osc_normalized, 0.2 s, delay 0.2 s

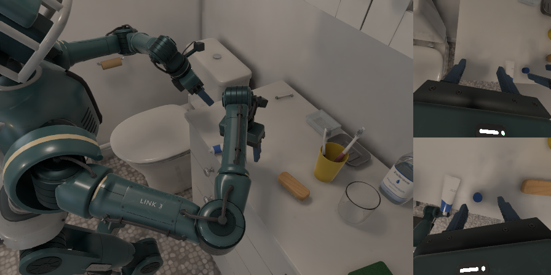R 494 -212 64, 19 -2 -98, 49 -87 11, 67. L 484 11 119, 54 -13 -83, -11 -99 8, 70. Camera 129 -656 708, 33 61 -72, 88 -47 1

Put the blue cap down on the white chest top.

[-0.050, -0.081, 0.120, -0.007, -0.206, 0.001, -0.37, 0.000, -0.001, 0.000, 0.000, 0.000, 0.000, -0.27]
